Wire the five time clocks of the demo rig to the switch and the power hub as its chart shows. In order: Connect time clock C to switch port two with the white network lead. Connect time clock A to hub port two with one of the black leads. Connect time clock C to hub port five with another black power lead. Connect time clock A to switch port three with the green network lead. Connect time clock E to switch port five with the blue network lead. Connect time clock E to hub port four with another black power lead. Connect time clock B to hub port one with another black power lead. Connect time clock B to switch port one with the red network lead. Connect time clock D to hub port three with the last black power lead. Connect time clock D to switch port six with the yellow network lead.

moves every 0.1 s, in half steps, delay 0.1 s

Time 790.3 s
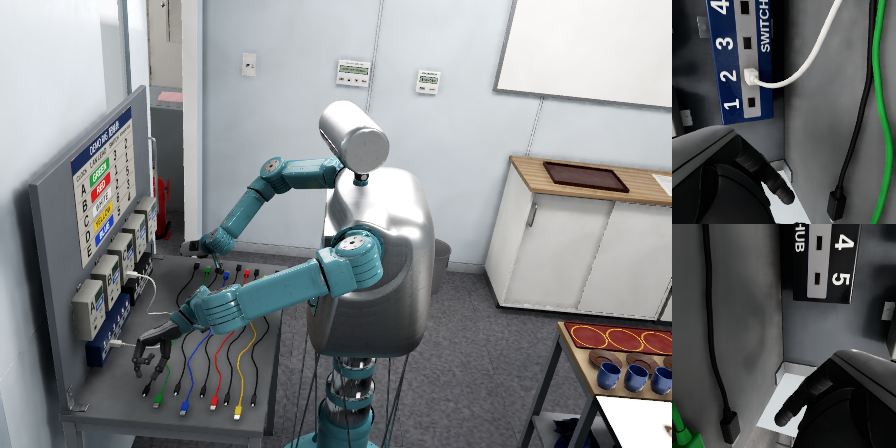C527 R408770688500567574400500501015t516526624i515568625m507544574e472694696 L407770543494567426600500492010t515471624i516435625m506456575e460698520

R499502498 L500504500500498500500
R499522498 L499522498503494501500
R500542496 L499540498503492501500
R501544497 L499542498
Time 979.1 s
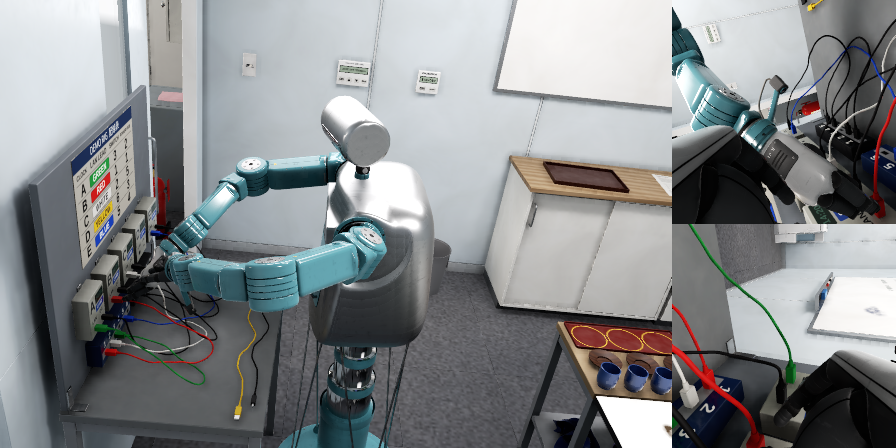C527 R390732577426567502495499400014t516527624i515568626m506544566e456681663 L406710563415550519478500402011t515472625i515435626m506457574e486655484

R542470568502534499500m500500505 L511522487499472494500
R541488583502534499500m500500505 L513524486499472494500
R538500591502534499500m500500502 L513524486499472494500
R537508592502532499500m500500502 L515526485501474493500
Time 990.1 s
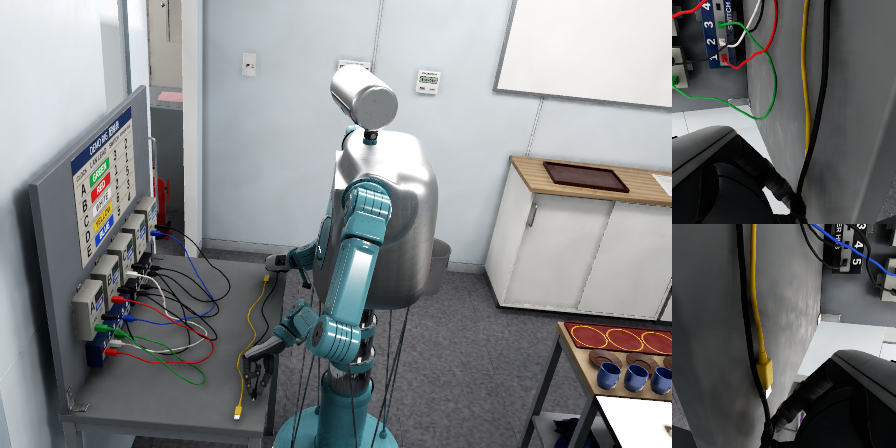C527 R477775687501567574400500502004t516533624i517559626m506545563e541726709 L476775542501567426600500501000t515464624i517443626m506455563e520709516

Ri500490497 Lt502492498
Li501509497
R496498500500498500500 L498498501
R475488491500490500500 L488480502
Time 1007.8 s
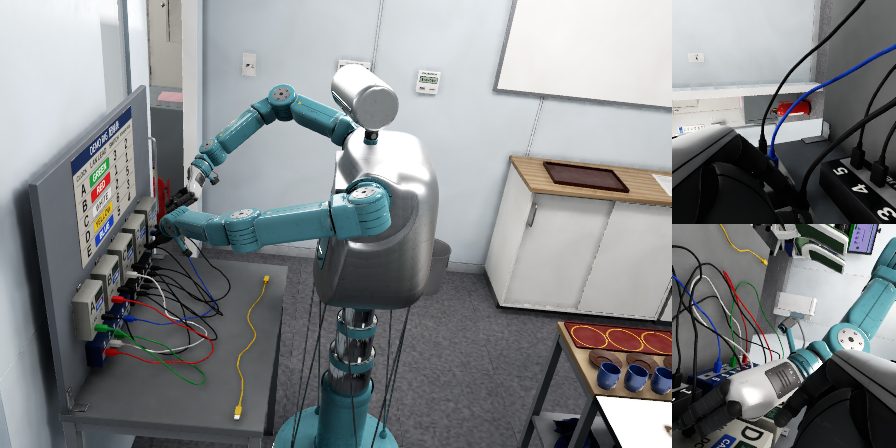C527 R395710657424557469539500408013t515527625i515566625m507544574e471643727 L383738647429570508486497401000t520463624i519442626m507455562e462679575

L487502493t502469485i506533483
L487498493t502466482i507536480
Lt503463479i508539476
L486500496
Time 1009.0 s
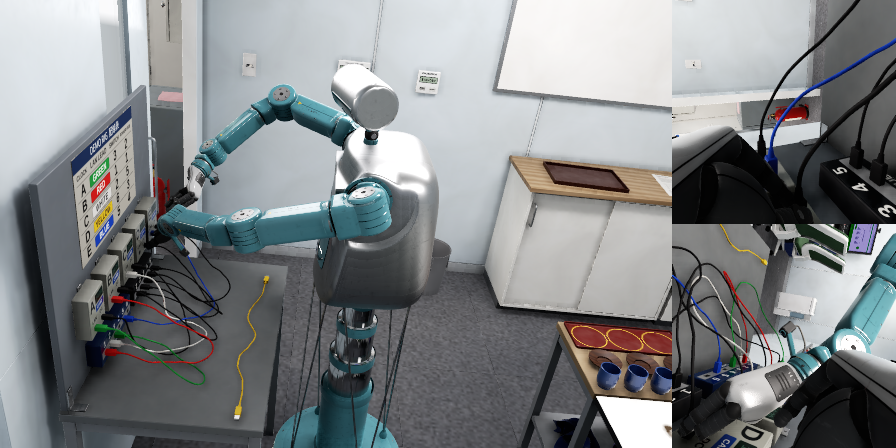C527 R395710657424557469539500408013t515527625i515566625m507544574e471643727 L382738647429570508484496401000t522461623i516443626m507455563e462679576

L495502498507488501500
L495502498505490502500
hold
hold
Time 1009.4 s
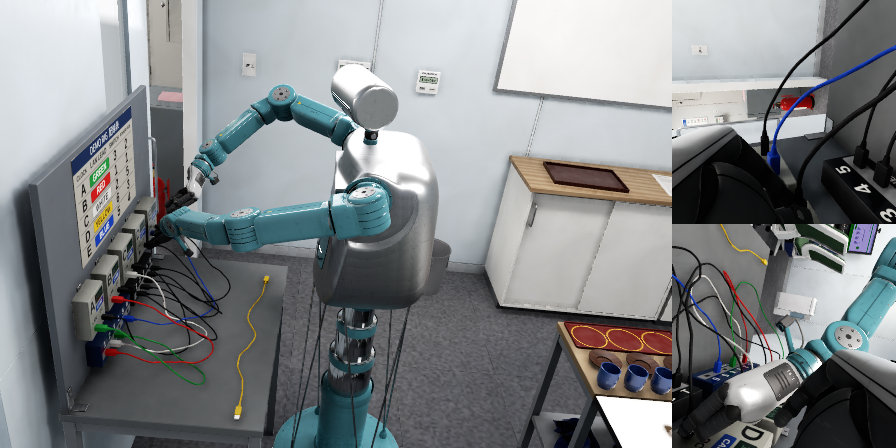C527 R395710657424557469539500408013t515527625i515566625m507544574e471643727 L382738647428569506492500400000t521462623i516443626m507455563e462678575

hold
L496502497
L500502496
L501502497
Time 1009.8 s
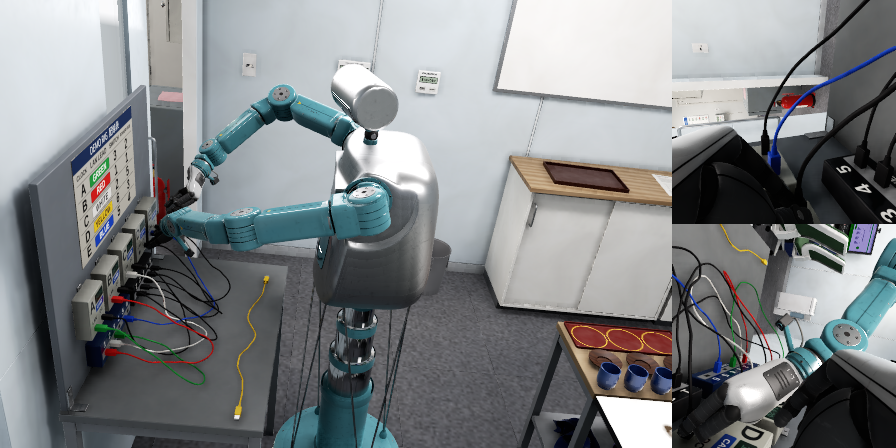C527 R395710657424557469539500408013t515527625i515566625m507544574e471643727 L382738647428569506492500400000t521461623i516443626m507455563e462678575

L501502497
L501502497
L501502497
hold
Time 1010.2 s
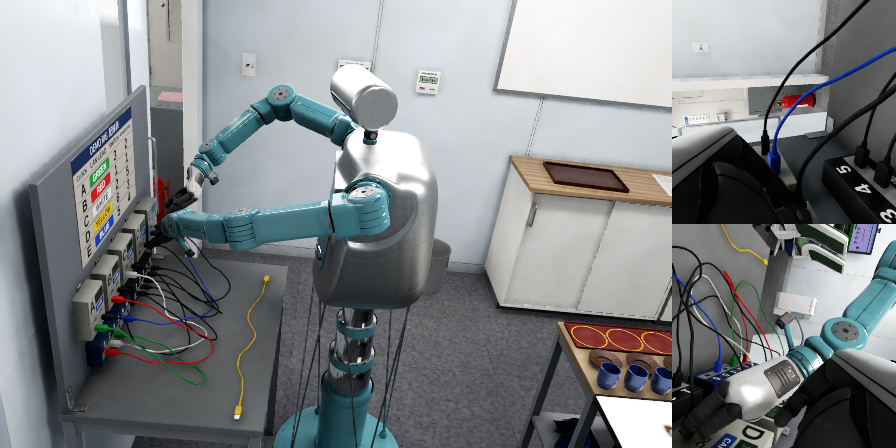C527 R395710657425558469539500408013t515527625i515566625m507544574e471643727 L383738647428569506492500400000t521462623i516442626m507455563e461677574

hold
R515516503 Lt501471486i506531485
R532536508 L499500498t500490496i502511496
R550552512 Lt500501500i500499500
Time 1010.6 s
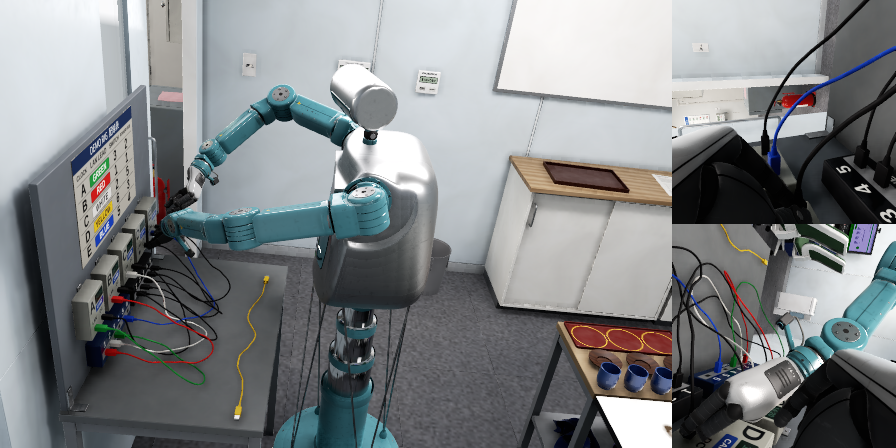C527 R396712657425558469539500408013t515527625i515566625m507544574e471644728 L383738647428569506492500400000t521462623i516442626m507455563e461677574

R558560509 L497498499t500501500
R564566501 L500496500t500502500i500499500
R566564487 L506494499t500502500i500499500
R565556469 L518486499t499505500i499495499m500500502
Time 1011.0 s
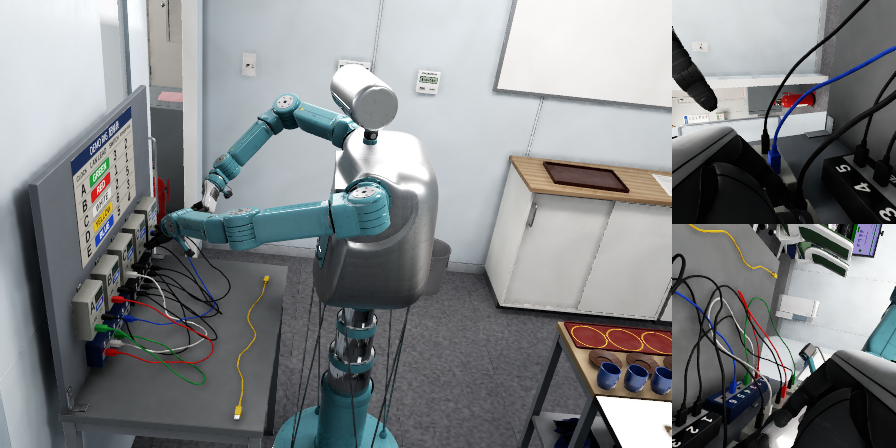C527 R408724659424558469539500408013t515527625i515566625m507544574e476654735 L383737647428569505492500400002t521464624i516440627m507455563e461677574

R561546453 L527476499t497509500i499492498m500500504e492478465
R547536449500504500500 L519460489501496497500t496507500i499494499m500501504
R530526454499510498500 L509452479501492497500i500497500m500501507
R504518475499520498500 L506462460500484500500t497501500m500500504
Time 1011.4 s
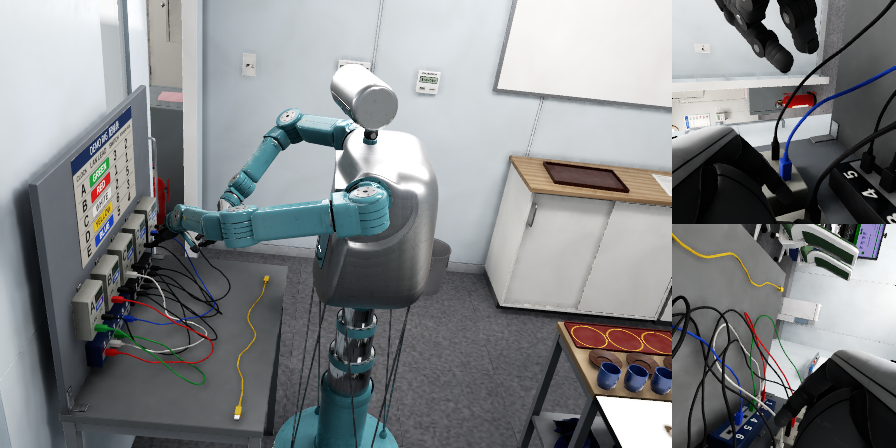C527 R421735649424558471536500407013t515527625i515567625m507544574e480670737 L387731645428569504494500400013t517472624i515433625m507456567e459671565

R486512496501528497500 L508482443500474500500i500501500m499499504
R480508509502532499500 L510496435500470500500m500500502
R479508512500534500500 L515502435501470502500m500500502
R480510513499534498500 L517508436499470503500m500500502
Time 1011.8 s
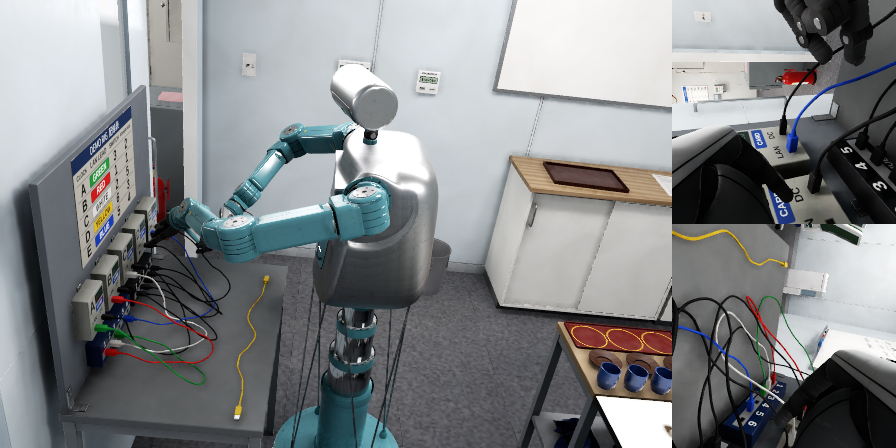C527 R418738649420559487516501401013t515527625i515567625m507544574e485682736 L389727633429569491513500401014t515473624i515433625m506456572e462678552

R484510516499532498500 L519510435498470501500
R486508517500532500500e525550487 L521510434500470500500m500500502
R489508517500534500500 L525512434500470500500
R493510520499534498500 L527512433498470501500
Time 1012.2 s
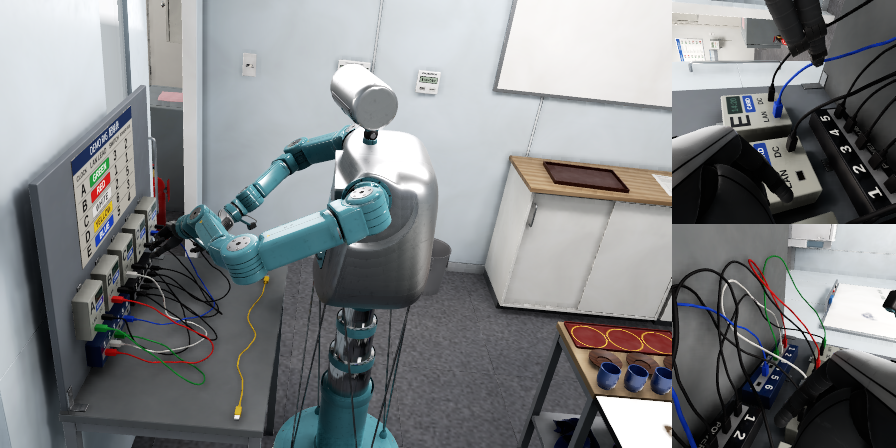C527 R415739652420560504495500400013t515527625i515567625m507544574e488690735 L393729620431569477531500405013t515473624i515433625m506456573e466682545

R494510522499534498500 L529512432498470501500
R497508520500534500500 L532512433498470501500
R500508521502534499500 L533512432498470501500e524514464
R503510521499532498500 L535512431500470500500e522510465
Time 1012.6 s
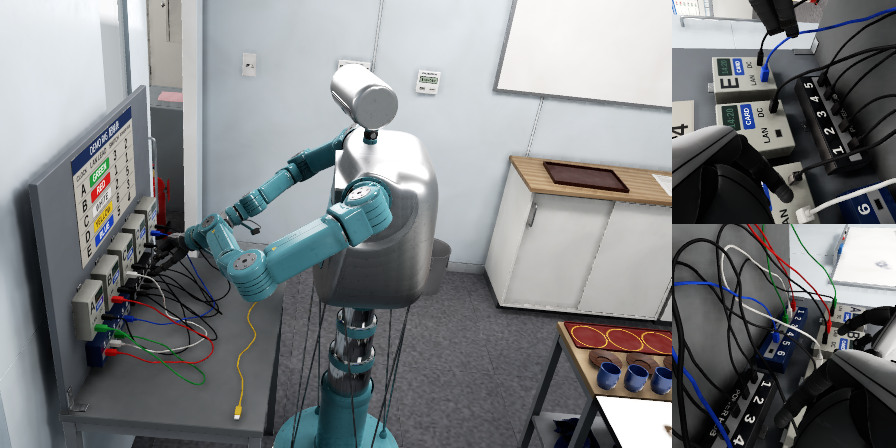C527 R414742658425561526467500405013t515527625i515567625m507544574e492700730 L400731603439568461554500416013t515473624i515433625m507456574e473688535

R505510525499532498500 L538512431500470500500e525512466
R506508524500534500500 L540514432498470501500e528512469
R511510524500534500500 L543512433498470501500
R514510522499532498500 L545512432498470501500
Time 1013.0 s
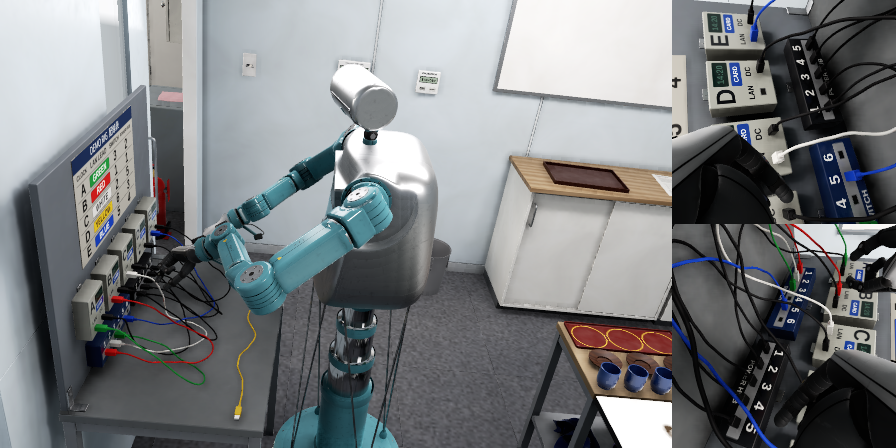C527 R415743663433562541448500415013t515527625i515567625m507544574e494704727 L407734589447568450569501428013t515473624i515433625m507456574e477690529

R515510524499532498500 L545512432499472498500
R518508524499534498500 L546512434499472498500
R522510524499534498500 L548512437498472501500
R525508521500532500500e506518481 L551510438498472501500
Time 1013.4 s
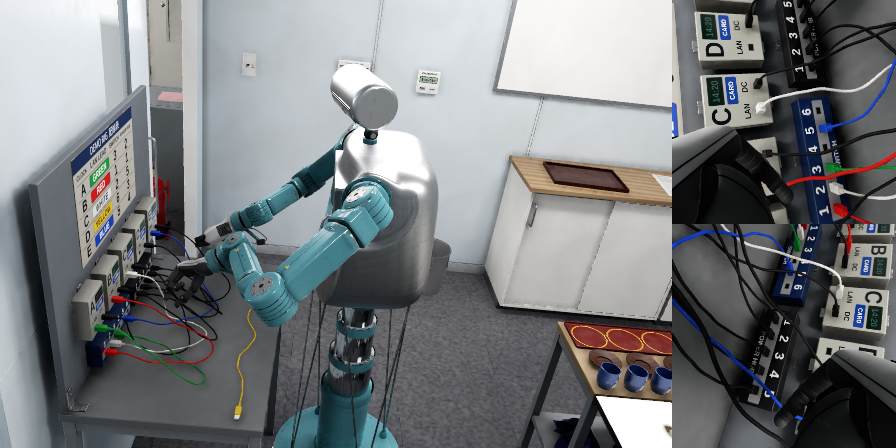C527 R419746670448564556427500432013t515527625i515567625m507544574e497709722 L419736573460568439584500446013t515473624i515433625m507456574e486692521

R525508521500532500500 L551510438498472501500e525500475
R527508520499534498500 L551512440499472498500
R531510519499534498500 L554512441499472498500
R536510519499534498500 L557510441498472501500
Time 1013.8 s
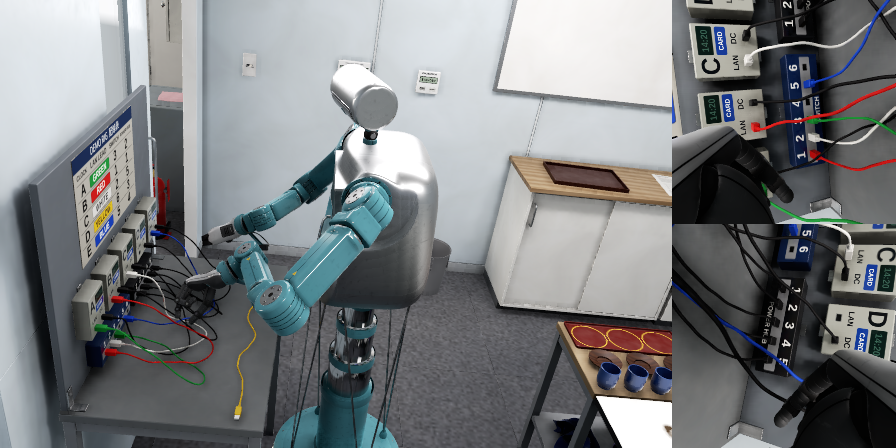C527 R425747674461565566414500449013t515527625i515567625m507544574e498712719 L429738561472568432592500462013t515473624i515433625m507456574e491692517

R537510518499534498500 L558510443498472501500
R538510516500532500500 L559512445499472498500
R540510515500532500500 L559512445499472498500
R543510513500534500500 L560514447497472499500
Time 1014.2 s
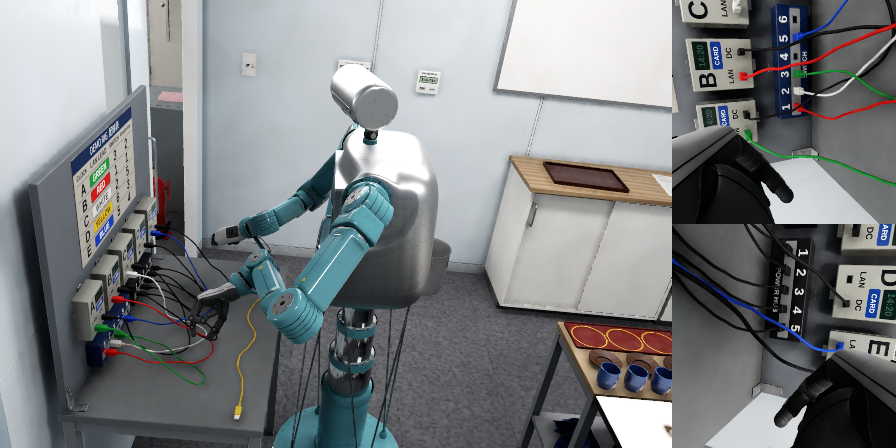C527 R433750678479566572404500471013t515527625i515567625m507544574e502716714 L442741548486568428598500481013t515473624i515433625m507456574e498693512

R546510513499534498500 L562518450498474501500
R547512511497532499500 L561524453500476500500e529494482
R550514504498530501500e535526467 L560530456499478498500
R556524490500524500500e553534455 L552546465499486498500
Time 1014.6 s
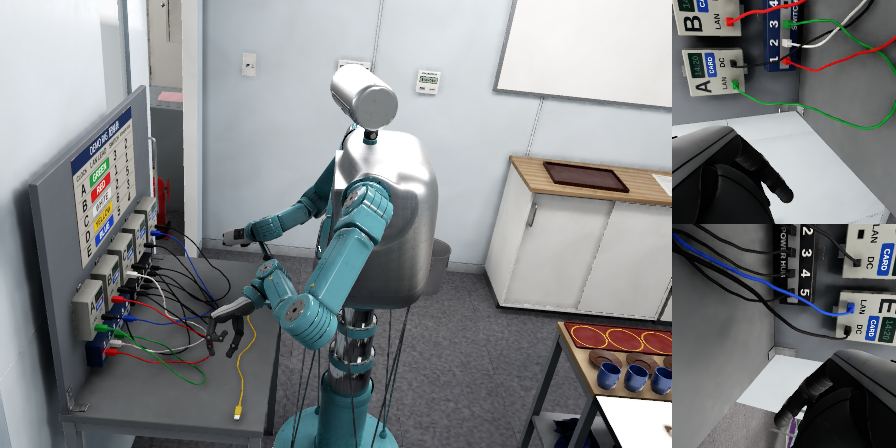C527 R444752681497567574400500495013t515527625i515567625m507544574e506720710 L456744537500567426600501500013t515473624i515433625m507456574e505692507

R559534475500514500500e565534448 L543562474
R560544472e574528455 L528568485
R560550481e578520467 L517566493
R553548492e575514475 L511560499500500500500
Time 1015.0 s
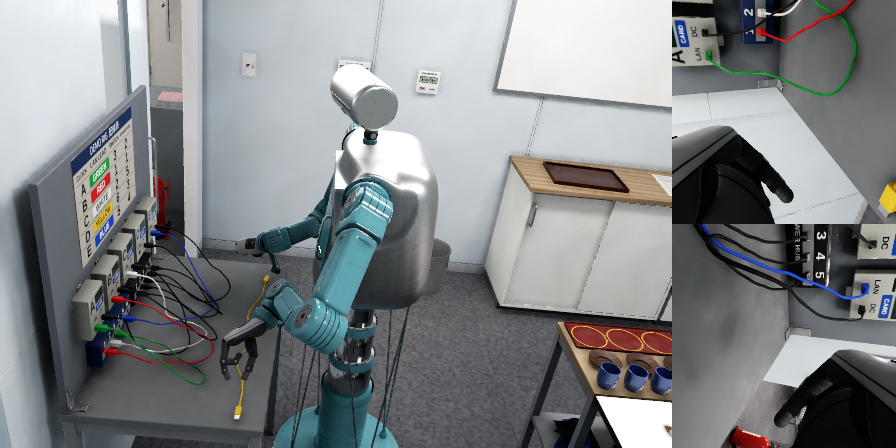C527 R458760677506567574400500507013t515527625i515567625m507544574e523728699 L465758531505567426600500507013t515473624i515433625m507456574e511695507

R545544498e560508485 L509552500
R536536499e538504495 L507542501
R525526500500500500500 L503530501
R514514501 L502516499
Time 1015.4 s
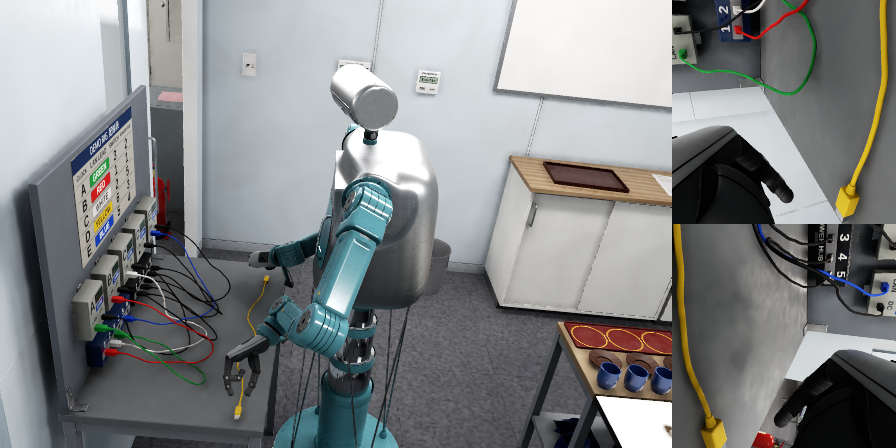C527 R467769676505567574400500507013t515527625i515567625m507544574e533729697 L467768531505567426600500507013t515473624i515433625m507456574e511699509

hold
hold
hold
R503522496500498500500 L502522499500508500500
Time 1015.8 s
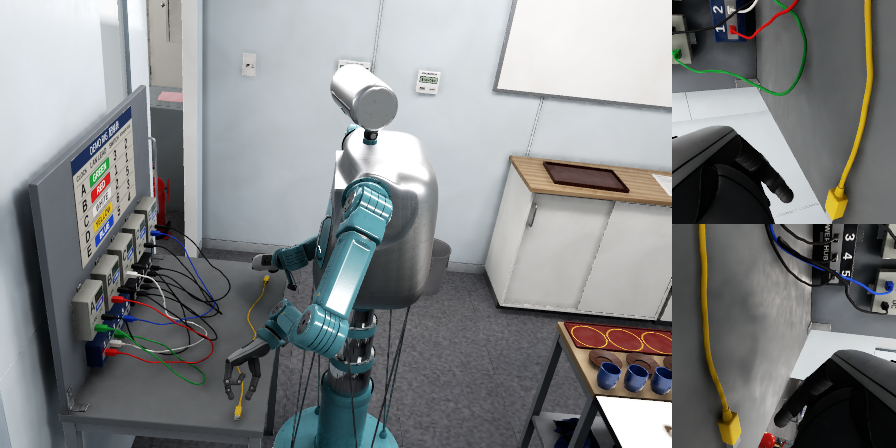C527 R468770676505567574400500507013t515527625i515567625m507544574e533729697 L467770531505567426600500507013t515473624i515433625m507456574e512699509

R504542495500496500500 L501544497500514500500
R504544495 L501546497500512500500
R501534497 L499536498
R500524500 L500524500
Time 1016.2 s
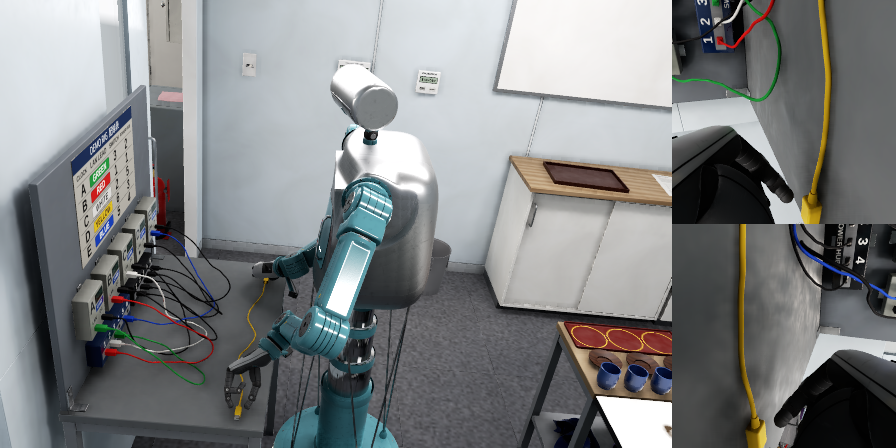C527 R469777676504567574400500506013t515527625i515567625m507544574e534729696 L467777530500567425600500499013t515473624i515433625m507456574e513701510

R500516500 L500516500
hold
R500502500
L500500500t500500501
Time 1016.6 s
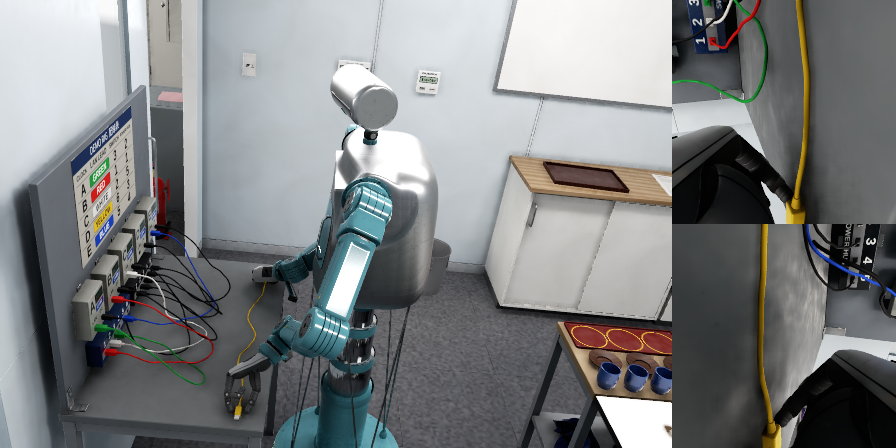C527 R469780676504567574400500506013t515527625i515567625m507544574e533729695 L467780531499567426600500499013t515473624i515433625m507456574e513703512

hold
Rt500503500i500498500 Lt500499500i500503500
Rt500506500i500496500 Lt500495500i500505500
R500502500i500496500 L500502500t500494500i500505500
Rt500505500i500496500 Li501505500
Rt500505500i500496500 Lt501495500i501505500
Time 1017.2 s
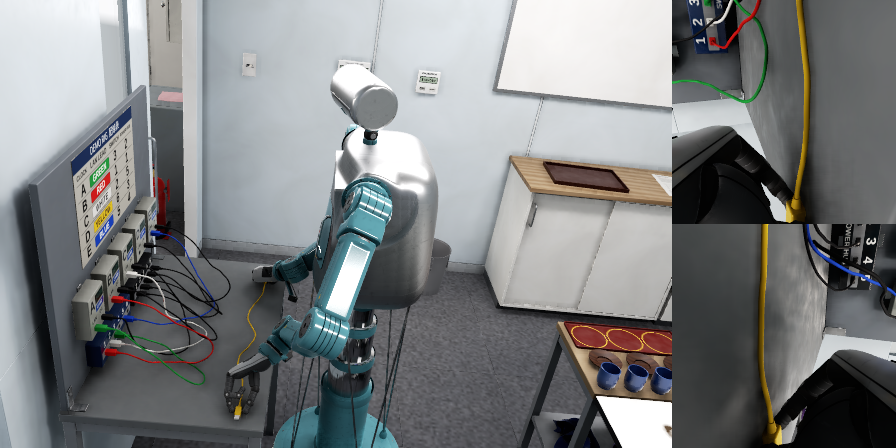C527 R469780676504567574400500506006t515532625i515563625m507544574e534729695 L467780531499567425600500499007t514468625i515437626m507456574e513703512

Rt500505500i500495500 L500502500t501495500i501506500
Rt501502500i500499500 Lt501495500i501507500
Rt501507497i501493497m500500499 Lt501496498i501506498
Rt502513495i502487495m500500497 Lt501489496i502512495m500500497
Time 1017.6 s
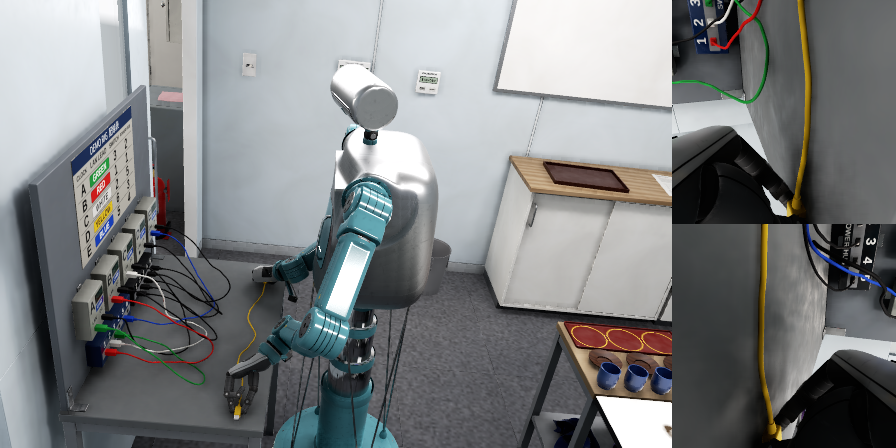C527 R469780676504567574400500506003t515534625i515561625m507544574e533729695 L467780531499567425600500499003t515466625i515439627m507456574e513703512

Rt501510497i501491497 Lt502483494i503517493
Rt501507498i501494498m500500497 Lt502483494i503517493m500500497
Rm500500497 Lt502483494i503517494m500500497
Rm500500497 Lm500500497
Rm500500497 Lm500500497
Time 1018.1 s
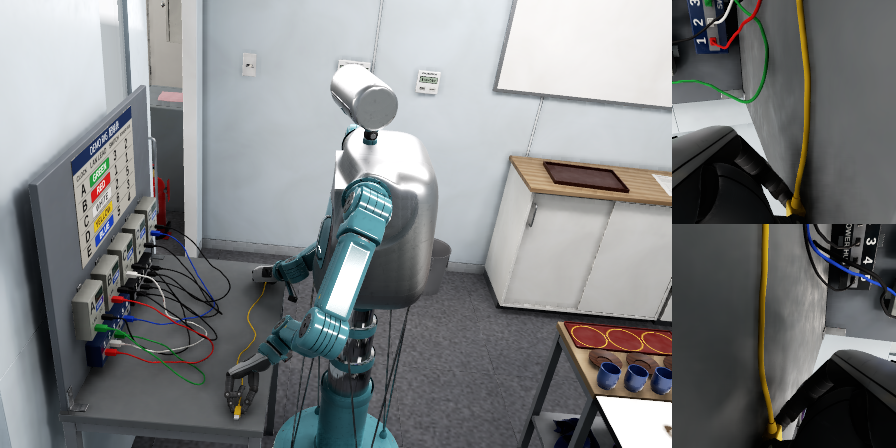C527 R469780676504567574400500506002t515535624i516560625m507544570e533729695 L467780531499567425600500499001t515465624i516440625m507456571e513703512

Lm500500497
Rm500500497
Lm500500497
Rm500500497
R500498500 Lm500500497
R500492500 L502494499
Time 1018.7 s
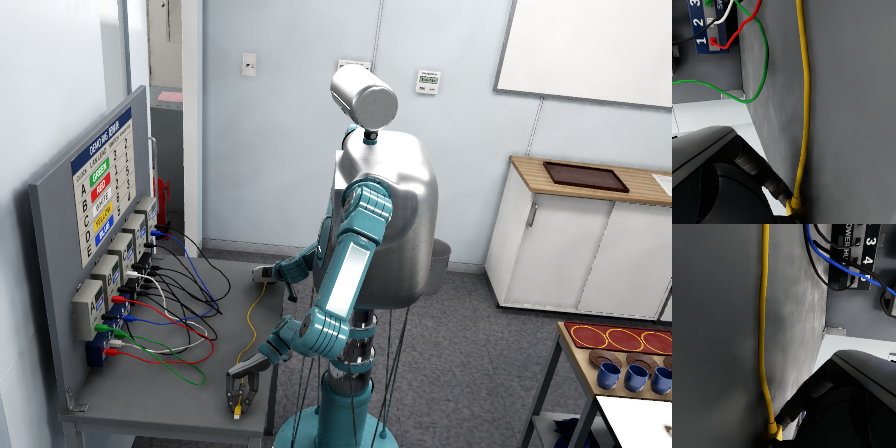C527 R469780676504567574400500506002t515535624i516561625m507544565e534729695 L467780531499567425600500499001t515464624i516440626m507456565e513703512

R500482500i501493498m500501499 L502484499
R500472500 L500472500t501486495i502515494m500499499
R500468500 L498466501t501491498i502510497
R500478500 L500476500t501493498i502508498
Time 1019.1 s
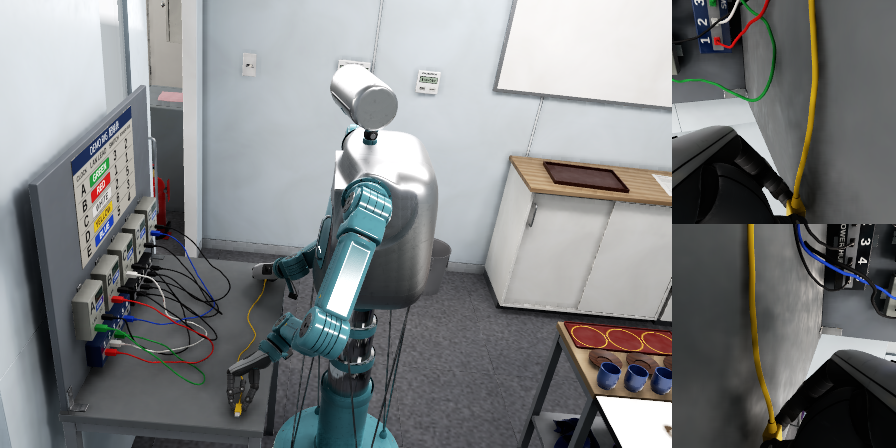C527 R469777675504567574400500506003t515535624i516561625m507545563e534729696 L467777531499567426600500499002t515465624i516440626m507455563e513701510

Li501508498
R500498500 L500500500
hold
R498496501 L498496501
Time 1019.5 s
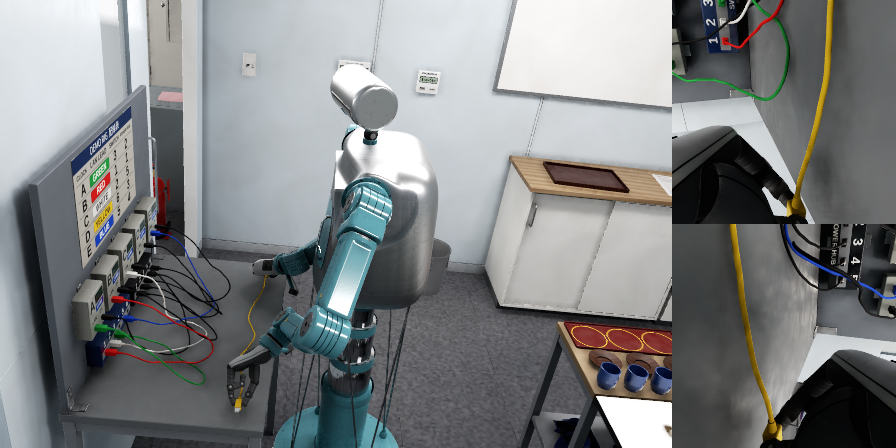C527 R469774676504567574400500506003t515535624i516561625m507545563e534729696 L467774530499567426600500499003t515465624i515440626m507455563e513700509

R490476503 L489474501
R480456504502498499500 L475450505500502500500e486476487
R464446497504488500500 L457432517500512500500e480468484
R453444489504474500500 L444426531500524500500e477468487
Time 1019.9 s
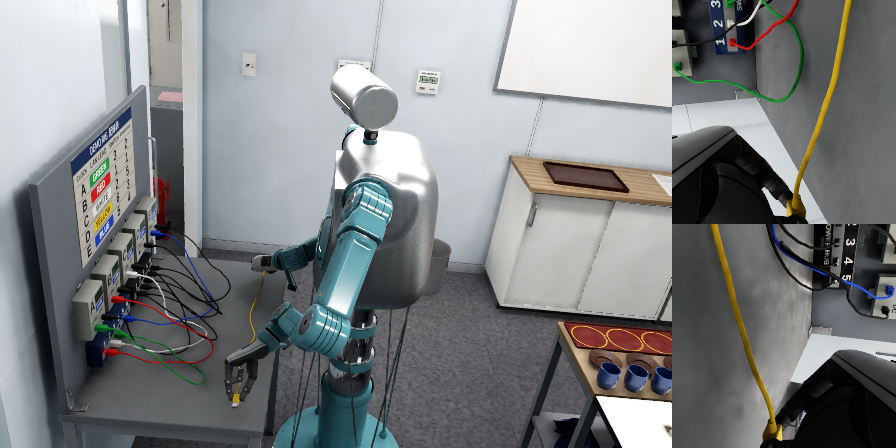C527 R466767676503566575400500504003t515535624i516561625m507545563e531729697 L463767531498567426600500498003t515465624i515440626m507455563e511696507

R446446484507466501500 L437426544500528500500
R444448481507466501500t501508498i501492498e455492522 L438432552500530500500
R443452479507466501500t501507498i501493498 L438440561500528500500
R441454480507466501500 L437446569500528500500
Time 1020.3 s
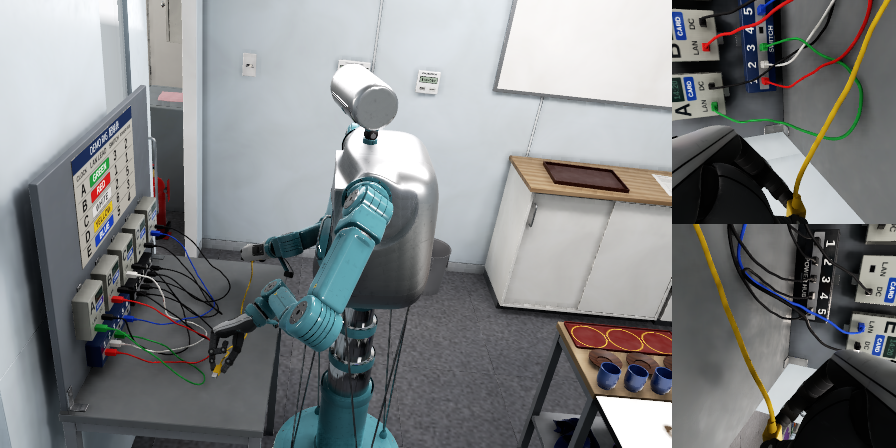C527 R455757673487563576401500483003t515535624i516561625m507545563e525727701 L452753540485567427598500479003t515465624i515440626m507455563e507692506

R438456479506464503500t501508498i501492498 L441454576500528500500
R438458479506464503500 L444460581500526500500
R438462479506464503500t501510497i501490497 L445466587501526502500e447506540
R438466479505466504500t501508498i501492498 L448472588501526502500e446504543
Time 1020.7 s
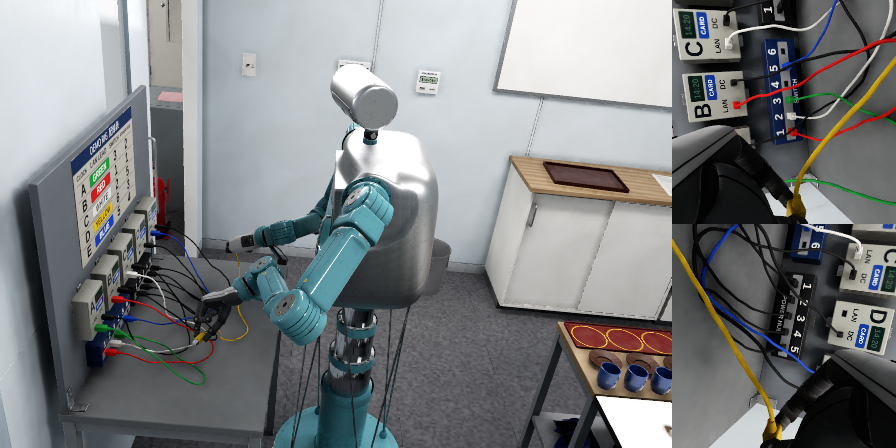C527 R441748668467559574409501458003t515535624i515561625m507545563e516725705 L438743556471567432592500460003t515465624i515440626m507455563e498693512

R440470478505466504500t501510497i502490497 L449474590500526500500e450504546
R441474475505464504500t501511496i502489496 L451474590500526500500e452502549
R442478477505464504500t501513495i502487495 L453472594500526500500
R444482476505464504500t502515495i502486495 L455474593502528499500
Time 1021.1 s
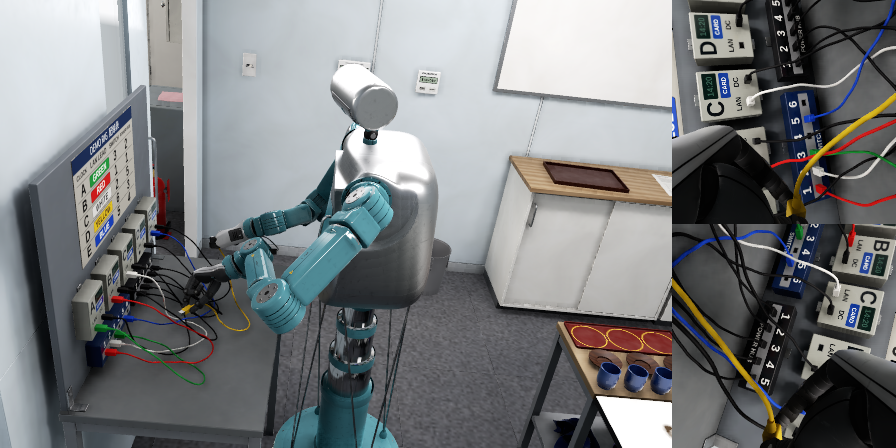C527 R428741663447554565423500437002t515535624i516560625m507545563e508721709 L427737575458567438583500444003t515465624i515440626m507455563e486693522

R447484474505464504500t502516494i503485494 L455474593503528501500t501491498i502510497
R451484472503464505500 L452476592501526502500t501490497i502511496
R454484475504466507500 L449482590500528500500t501488496i502513495e457484555
R456484474502466508500 L444488585500528500500t502486495i502514495e462480551
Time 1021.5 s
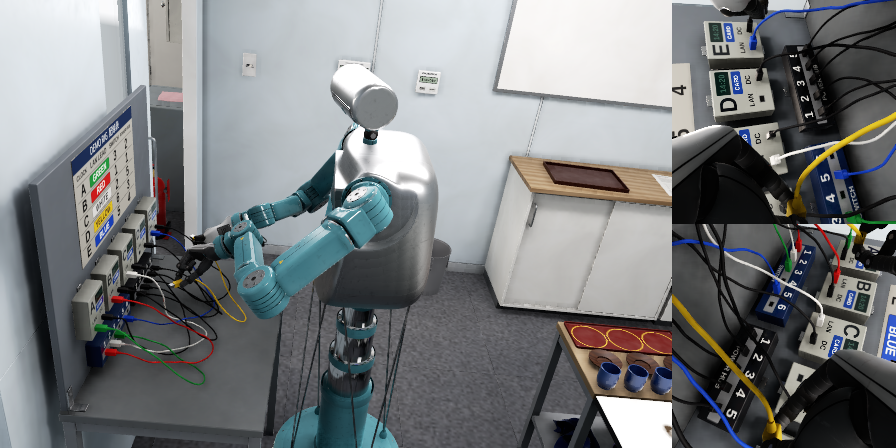C527 R415737657430550551442501419002t515536624i517560625m507545563e500716714 L416732596447567448570500429003t515465625i516440626m507455563e477693534

R460484472501464506500 L437502573500528500500t502484495i503515495e469484544
R463482470503464505500 L437520555502528499500t502482494i503517494
R466484471503464505500 L453552530503518501500t502483494
R469484472501464506500 L473578508
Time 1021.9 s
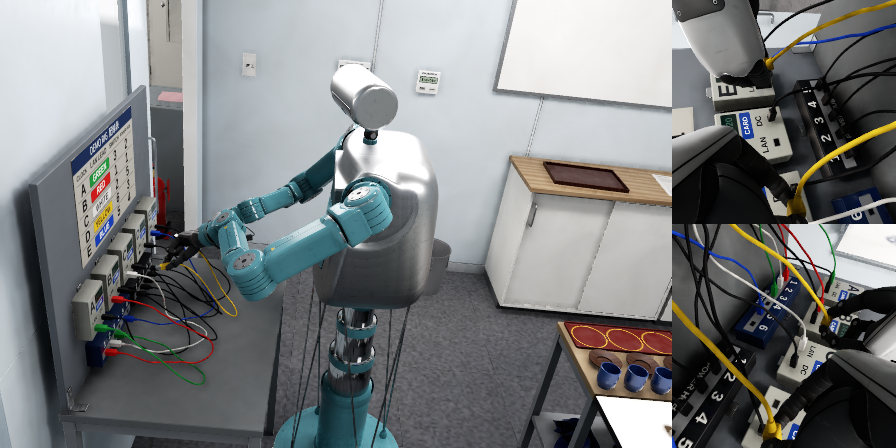C527 R406733650417545532464501407002t515536624i517560625m507545563e493710717 L403732612438567459554499416002t515465624i517440626m507455563e470690544

R474482473499464507500 L483592498500504500500
R477482474499464507500 L484592495500506500500
R478482473499464507500 L484582484502516499500
R481482474499464507500 L486570467502526499500e510504476
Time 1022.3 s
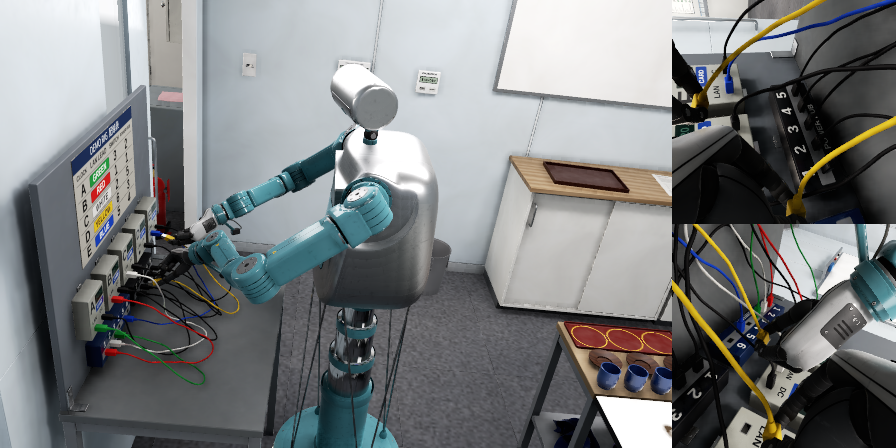C527 R400729643409540509490500401002t515536624i517560625m507545563e487702721 L398749614436567462550500414002t515465624i516441626m507455563e473696549

R487480473499464507500 L484556454500534500500
R489480476499466507500t503514495i501486495m500500499 L481546453500538500500
R490480478498466505500t503516495i501485495 L478536460500538500500
R491480480498466505500 L476528470502538499500
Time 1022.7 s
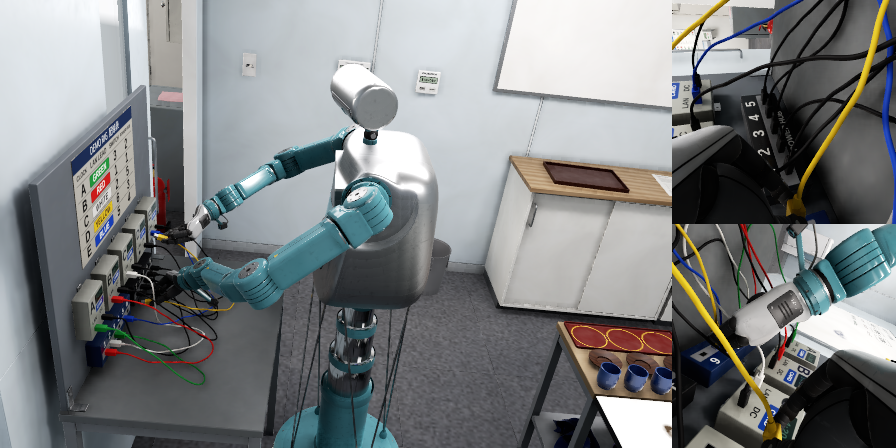C527 R397725637407535485516500401002t515536624i517560625m507545563e479691723 L394762607429567478529500404002t515465624i516440626m507455563e474696544

R487482489497472504500t503514495i502486495 L475522484502538499500t502485495i502516494
R483484498499480503500t503512496i502487496 L477514492500534500500t502487496i502514495
R488490502501488502500t502510497i501489497 L486506496500520500500t501492498i501509498
R496496500500496500500t501506498i501493498
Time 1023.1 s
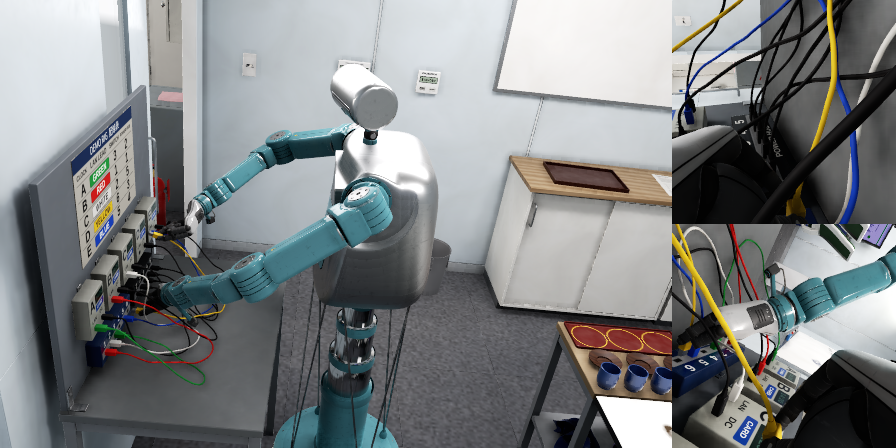C527 R394721633411531466535500406002t516536624i516560625m507545562e472678722 L388766603425566498503500400002t515465624i516440626m507455563e471692545

L500500500
Li502510497
hold
L498500501502502499500
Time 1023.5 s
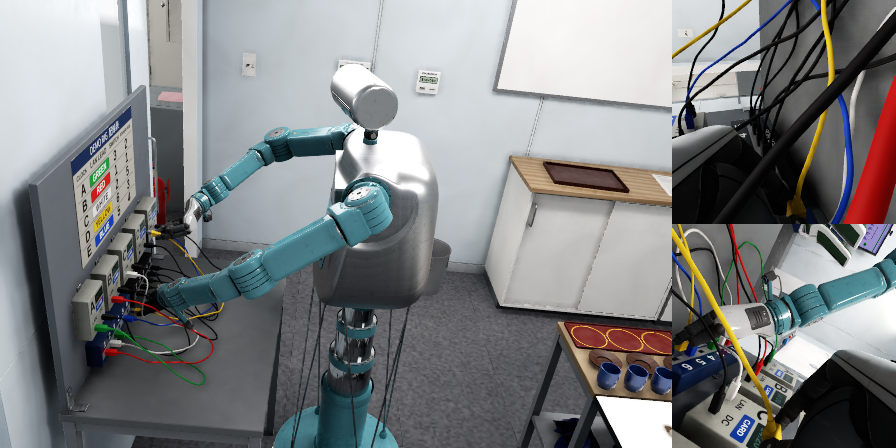C527 R393720633412531465537500407003t516535624i516560625m507545562e471677722 L388767603425567500500500400003t515465625i516440626m507455563e470692546

L495502498504502495500
L494502497508502493500
L492500498
L493502499
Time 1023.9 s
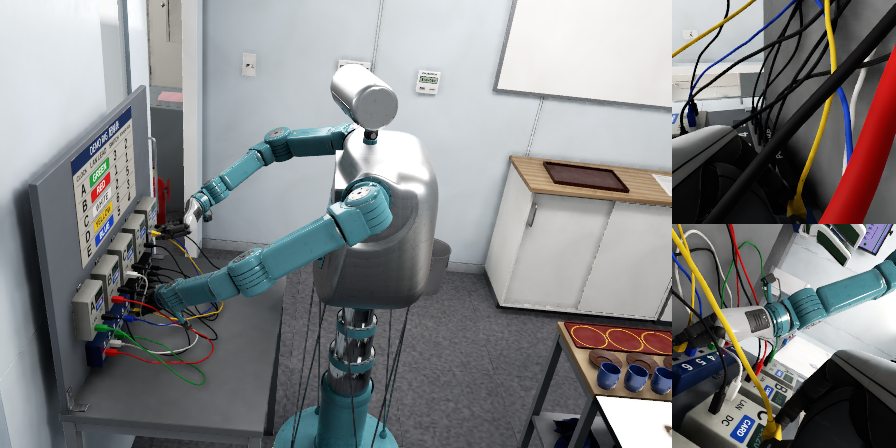C527 R394720633412531465537500407003t516535624i516560625m507545562e471677722 L387767603427568503499503400003t515465625i516440626m507455563e470691548

L493500499
L495500498500502500500
L492500498500504500500
L493500499500504500500
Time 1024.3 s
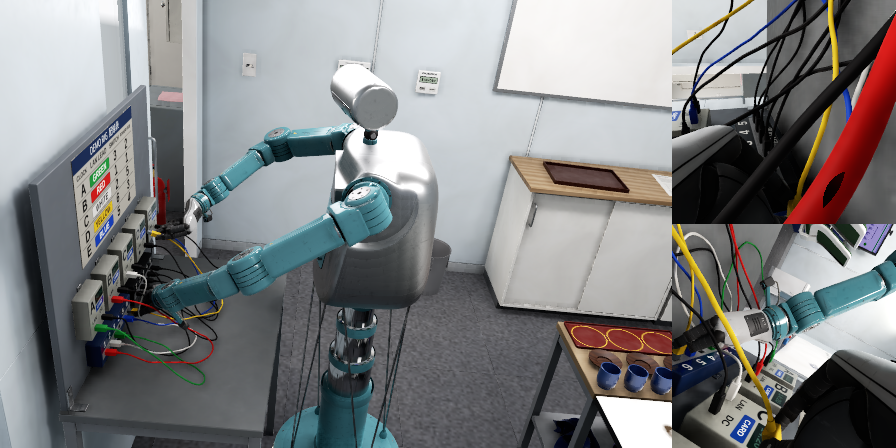C527 R394720633412531465537500407003t516535624i516560625m507545562e471677722 L386767603428569504498504400003t515465625i516440626m507455563e469691550

L495500498
Lt501488497i501512496
Lt501487496i502513495
Lt501485495i502515495
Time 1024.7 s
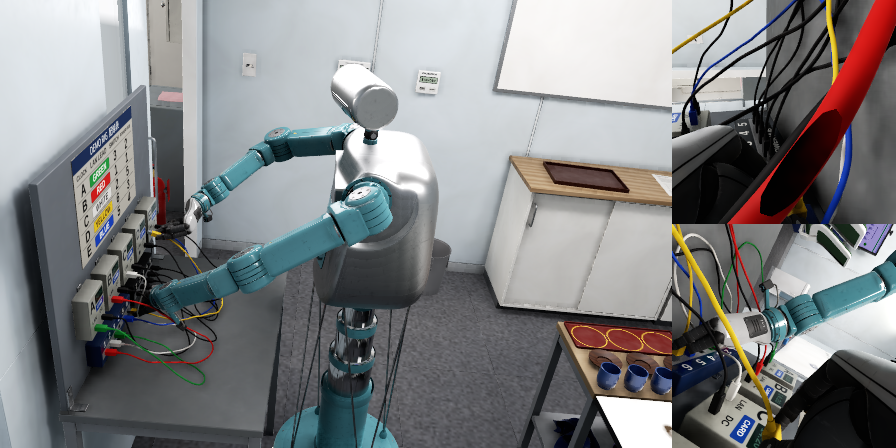C527 R394720633412531465537500407003t516535624i516560625m507545562e471677722 L385767603428569505496504400003t515465625i516441626m507455563e469691551

L496500497500502500500t502479492i504521492
Rt500507498 L493500499498504501500t504467485i506532484m500501501
L488500500496508500500t505461479i507539477
L486500499496508500500t505461478i506539476
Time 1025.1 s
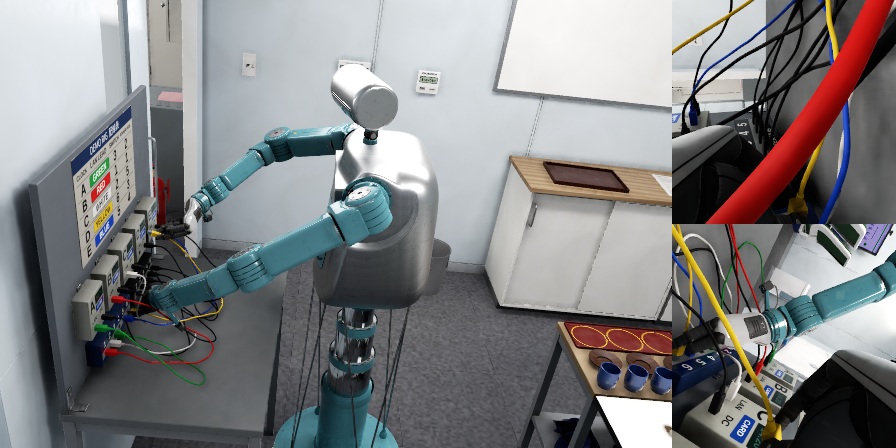C527 R394720633412531465537500407003t516535624i516560625m507545562e471677722 L385767602428569506495503400001t516464624i519441626m507455563e469691552

L480498497496504502500m500499499
L484500495498502501500
L482498492t504461479
L482496492
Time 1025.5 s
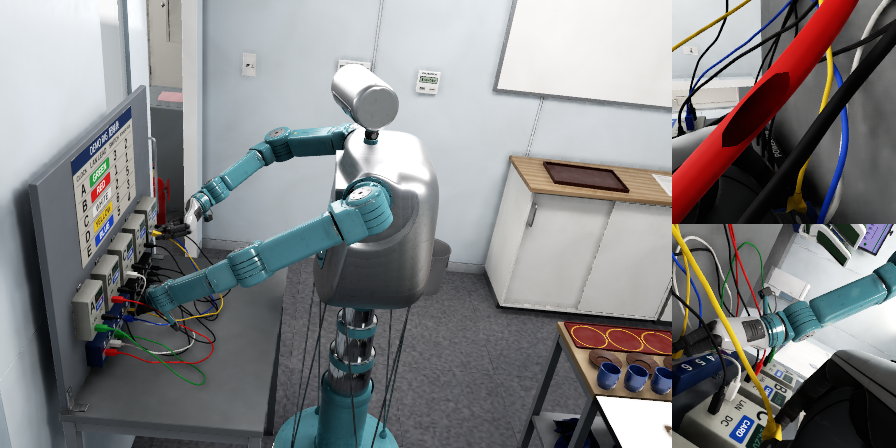C527 R394720633412531465537500407003t516535624i516560625m507545562e471677722 L383767603428569508490501400000t517463624i516441626m507455563e468691557

L483496493
L482498496
L483502498
L485502497
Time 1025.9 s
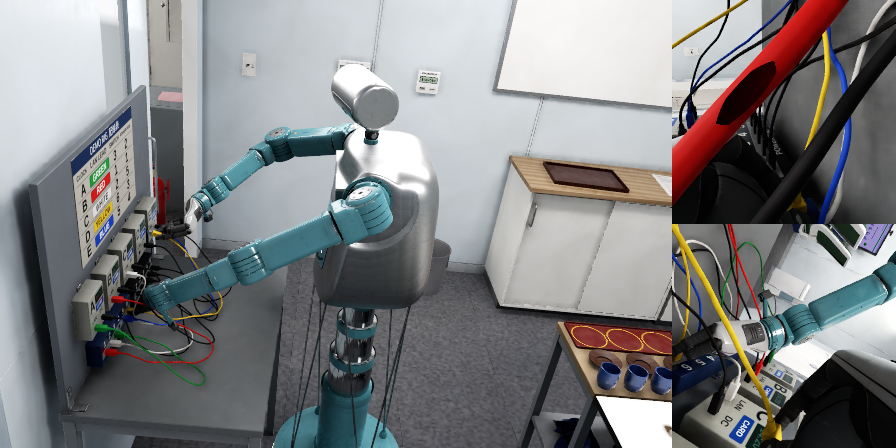C527 R394720633412531465537500407003t516535624i516560625m507545562e471677722 L382767603428569508490501401000t518463624i516441626m507455563e468691559

L484502495
L485502493
L487500493
L491500496501494502500
